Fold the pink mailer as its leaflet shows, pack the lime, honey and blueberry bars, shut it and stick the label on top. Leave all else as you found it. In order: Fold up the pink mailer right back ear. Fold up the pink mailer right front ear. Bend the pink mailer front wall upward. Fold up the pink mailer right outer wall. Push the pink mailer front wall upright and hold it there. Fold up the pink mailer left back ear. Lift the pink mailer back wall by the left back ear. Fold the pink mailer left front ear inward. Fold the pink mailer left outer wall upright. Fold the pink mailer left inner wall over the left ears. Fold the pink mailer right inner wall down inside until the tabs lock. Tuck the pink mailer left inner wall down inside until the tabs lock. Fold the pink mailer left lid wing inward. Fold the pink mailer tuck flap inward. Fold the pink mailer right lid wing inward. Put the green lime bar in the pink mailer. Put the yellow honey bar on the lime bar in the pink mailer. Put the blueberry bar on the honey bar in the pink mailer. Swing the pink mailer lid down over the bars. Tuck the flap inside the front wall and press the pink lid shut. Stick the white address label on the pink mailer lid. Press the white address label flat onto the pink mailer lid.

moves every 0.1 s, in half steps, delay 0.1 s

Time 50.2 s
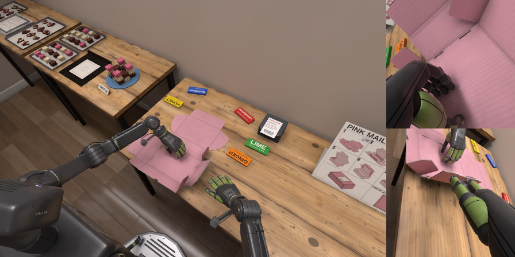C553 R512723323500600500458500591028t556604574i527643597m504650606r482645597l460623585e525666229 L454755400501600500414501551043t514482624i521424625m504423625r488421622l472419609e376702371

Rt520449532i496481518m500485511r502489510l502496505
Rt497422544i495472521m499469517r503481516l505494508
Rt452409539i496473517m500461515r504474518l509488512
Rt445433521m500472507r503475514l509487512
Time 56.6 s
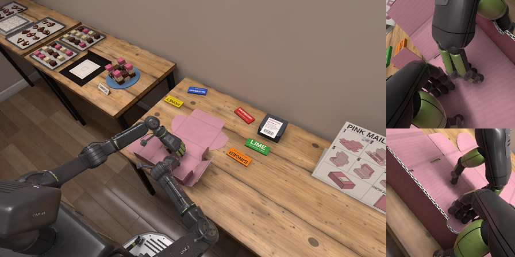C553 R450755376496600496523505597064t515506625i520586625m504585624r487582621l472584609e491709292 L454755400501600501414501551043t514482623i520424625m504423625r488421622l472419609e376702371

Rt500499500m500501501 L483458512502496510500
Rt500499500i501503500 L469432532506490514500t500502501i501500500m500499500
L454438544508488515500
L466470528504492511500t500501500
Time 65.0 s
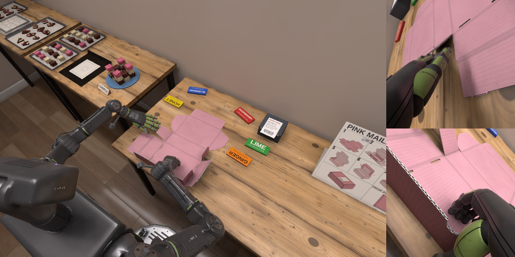C553 R450755376495600496523505597067t515502624i520585624m503583623r487582621l472584609e497712297 L405753446501598522403496523029t556396574i527358600m508345600r482355597l460377585e341700383

Li500498497m496498497
Li500499499
L503500499497500501500i500499499
L512506493485500504500i500499499m498499500
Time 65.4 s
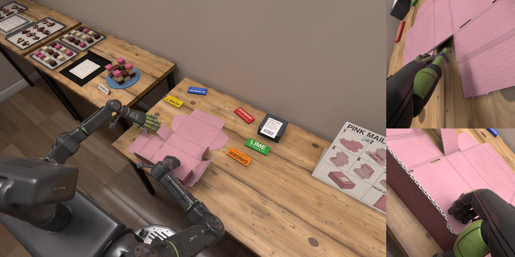C553 R450755376495600496523505597067t515502624i520585624m503583623r487582621l472584609e497712297 L405753446501598522403496523029t556396574i526360601m504344598r482355597l460377585e341699384

L525510485475500506500i500498498m499500500
L541500480480504508500
L552486476492510512500i500498497m501500501
L555474473503516512500m501500501
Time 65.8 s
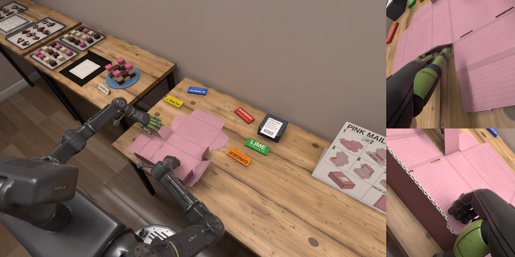C553 R450755376495600496523505597067t515502624i520585624m503583623r487582621l472584609e497712297 L411753442497600509403494525029t556396574i526358599m502345599r482355597l460377585e348698386

L557470470509518513500i500499499m502500501
L559488466510514511500i500500499
L559512466510508507500m503500500
L552538476510506503500i500498498m502500499
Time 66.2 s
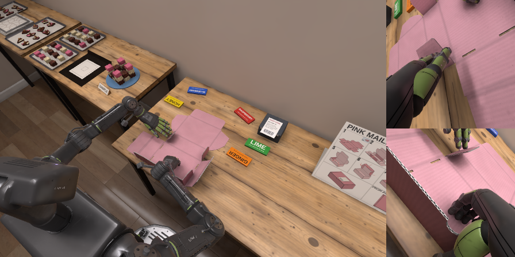C553 R450755376495600496522505597067t515502624i520585624m503583623r487582621l472584609e497712297 L423750435489598516408484535028t556396574i526359600m503346601r482355597l460377585e355698388

L537546487505506498500
L505512504499508497500m501500499
L474468521494508495500i500500499m501500501
L457450535491508491500m501500500
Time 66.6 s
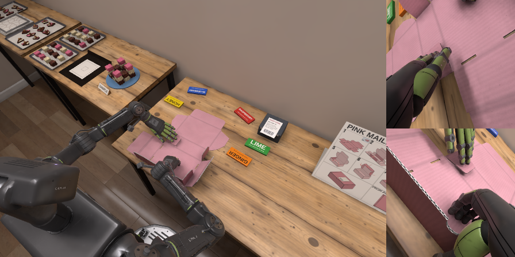C553 R450755376495600496522505597067t515502624i520585624m503583623r487582621l472584609e497712297 L429755433490598519409484538029t556396574i526356597m505346601r482355597l460377585e359700386

L455448538492510489500m500501501
L475446533494510490500
L499440524496506494500m499500500
L514438518495506496500
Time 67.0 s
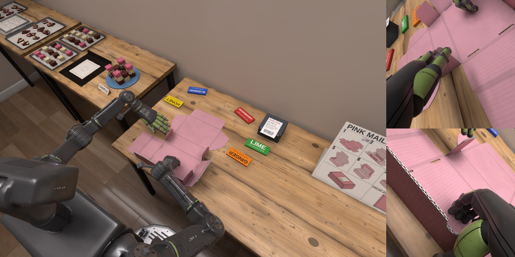C553 R450755376495600496523505597067t515502624i520585624m503583623r487582621l472584609e497712297 L421742441500599514411493546029t556396574i526357596m505347602r482355597l460377585e357694390

L516440517495506497500
L510464511496504498500
hold
L500500500
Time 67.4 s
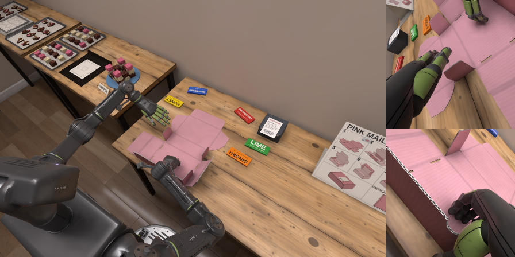C553 R450755376495600496522505597067t515502624i520585624m503583623r487582621l472584609e497712297 L424732443502599511413497549029t556396574i526357596m505347602r482355597l460377585e361688393

hold
hold
Lt505504502i499503504m500503503
Lt520524515i495512513m499530520r501513511l500503504
Lt519554534i491525522m499581517r503558523l503526517
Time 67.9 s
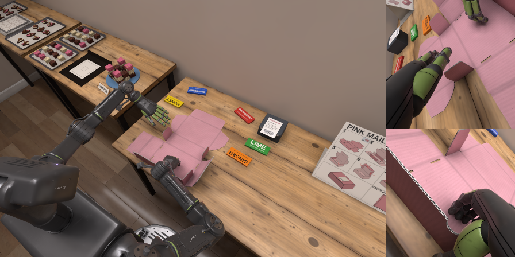C553 R450755376495600496522505597067t515502624i520585624m503583623r487582621l472584609e497712297 L424732443502599511413497549029t558398575i526358598m505349604r482355598l460377585e361688393

Lt494581545i491532522m501602480r506595498l512567511
Lt448592537i493527516m502575455r507587458l518578479
Lt442567519i497515507m502532459l514555461
Lt462537503l509519464
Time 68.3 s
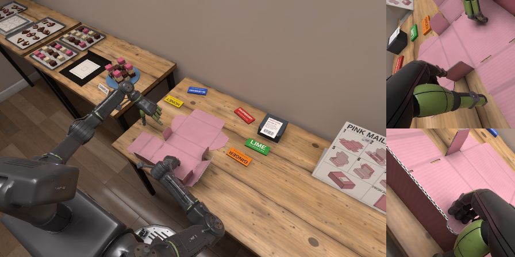C553 R450755376495600496523505597067t515502624i520585624m503583623r487582621l472584609e497712297 L424732443502599511413497549049t546487625i516392623m505454586r490457586l472455586e361688393

Lt487516497m501502493l504502487
Lt493501499i500503501r500500495l501500494
L511500496t494489500i500512502
L524500492500502500500t495487501
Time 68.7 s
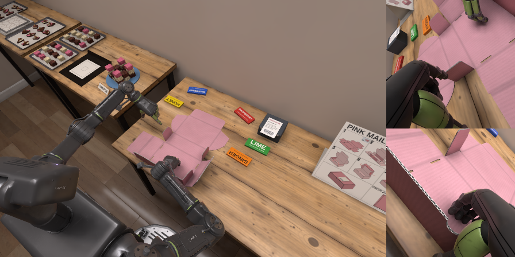C553 R450755376495600496523505597067t515502624i520585624m503583623r487582621l472584609e497712297 L424732443502599511413497549068t518510624i515396624m506457575r490460568l479461561e361688393

L533500487t499490500i500514501
L535500488498502499500t500493499i500511500
L536500486499502497500t500490500i500510500
L536500486501502498500t500489500i500510500
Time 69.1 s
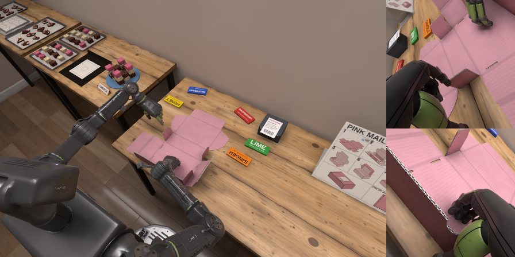C553 R450755376495600496522505597067t515502624i520585624m503583623r487582621l472584609e497712297 L431732440503599510413497550045t516495625i515413626m506457574r490460566l479461560e365689393

L533500487t500489500i500510500e513498500
L533500487501502498500t500490500i500511500e514496502
L533502487499502497500t500491500i500512500
L533506487498502499500t500491500i500513500
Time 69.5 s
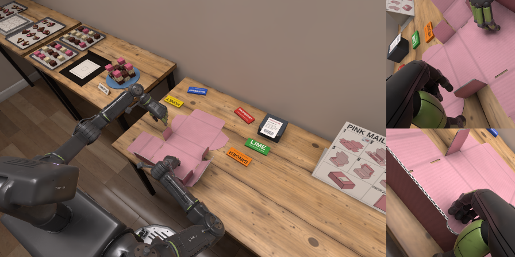C553 R450755376495600496522505597067t515502624i520585624m503583623r487582621l472584609e497712297 L438732437504599511414498551026t515482625i515426626m506457574r490460566l479461560e368689393

L530510488500502500500t500490500i500507500
L528518489501502498500i500505499
L520528492499502497500t500492498i501511497m500500499r500500499l500500499
L511534496498502499500t500496500i500503500m500499500r499500500
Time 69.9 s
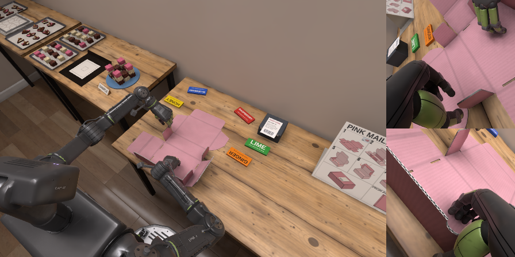C553 R450755376495600496522505597067t515502624i520585624m503583623r487582621l472584609e497712297 L444735434505599511415499553011t515472625i515436625m507457574r490460566l479461560e372690392

L504536500500504500500t500491498i501509498m500500499r500500499l500500499
L502536501t499502500i499496501r500499500
L499532502501502498500t499501500m499500500r500500501l500500501
L499526502t500503501m500500501r500500501
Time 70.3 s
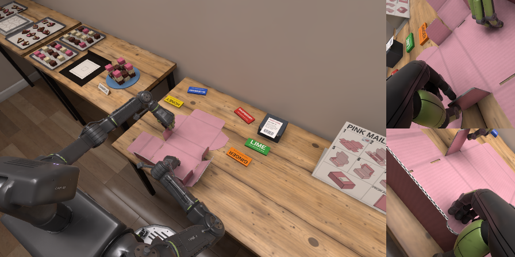C553 R450755376495600496522505597067t515502624i520585624m503583623r487582621l472584609e497712297 L445743434506599510416499554003t515467624i516441624m507457574r490460565l478461559e375692391

L500514500
L502506501
Ll501500500
Lt500494500i501504500
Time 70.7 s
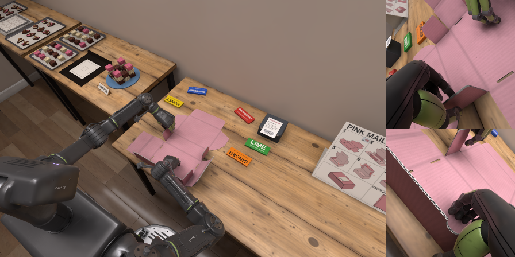C553 R450755376495600496522505597067t515502624i520585624m503583623r487582621l472584609e497712297 L445746434506599510416500555007t515469624i515438625m507457575r490460566l478461560e376693390

hold
Li501504500
Lt500495500i500504500
Lt500495500i500504500
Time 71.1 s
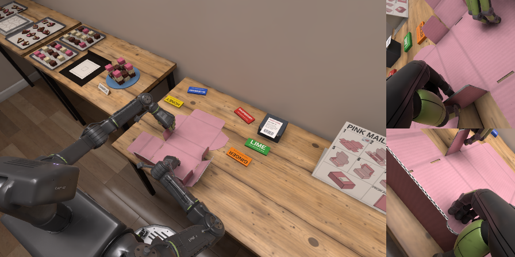C553 R450755376495600496522505597067t515502624i520585624m503583623r487582621l472584609e497712297 L445746434506599511416500555000t515464624i516442625m507457575r490460566l479461560e376693390

Lt500495500i500504500
Lt500495500i501505500
Lt500496499i500503499
Lt501486494i502513494m500500498r500500498l500500498
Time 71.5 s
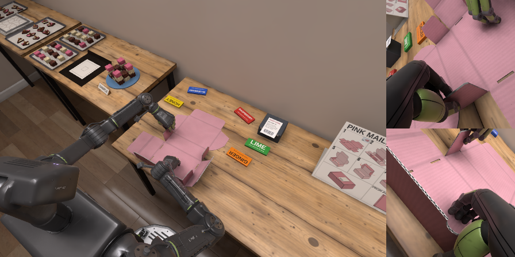C553 R450755376495600496522505597067t515502624i520585624m503583623r487582621l472584609e497712297 L445745434506599511416500554000t515460625i516445626m507457575r490460566l479461560e376693390

Lt502476489i504522489m500500497r500500497l500500497
Lt503472486i505526486m500500497l501500497
Lt503474487m500500497r500500497l501500497
Lt503474487m500500497r500500497
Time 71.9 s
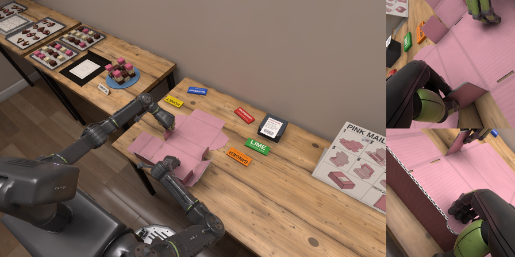C553 R450755376495600496522505597067t515502624i520585624m503583623r487582621l472584609e497712297 L445746434506599510416500554000t515458624i517446625m507457572r490460563l479461557e376693390

Li505526486m500500497l500500498
Lm500500497r500500497l500500498
hold
Lm500500497r500499497l500499498
L497498501
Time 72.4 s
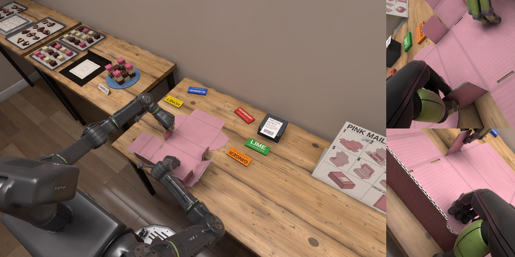C553 R450755376495600496522505597067t515502624i520585624m503583623r487582621l472584609e497712297 L445746434506599510416500554000t515458624i516446625m507456567r490460559l479461554e376693390

Lm500500497r500499498l500499498
hold
L499498502
Lm500499498r499499499l500499499
hold
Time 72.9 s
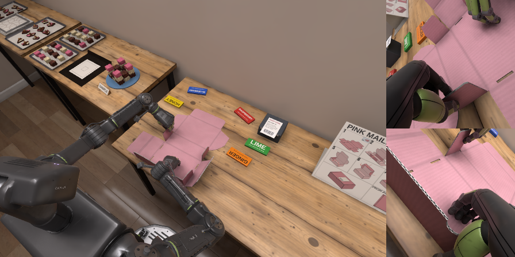C553 R450755376495600496522505597067t515502624i520585624m503583623r487582621l472584609e497712297 L445746434506599510416500554000t515458624i516446625m507456564r490459557l479460552e376693390

L500498500
L498492490501500498500r500498499
L495482478506500496500
L485478466516500490500
